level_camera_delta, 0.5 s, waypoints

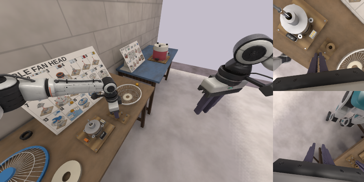R 288 338 238, 0 100 0, -98 0 -21, 28. L -129 526 328, 0 100 0, -29 0 96, 8. Base. Camera 567, 0 68 73, 100 0 0

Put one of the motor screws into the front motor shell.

R500500500 L431437473500500500493 B500500500
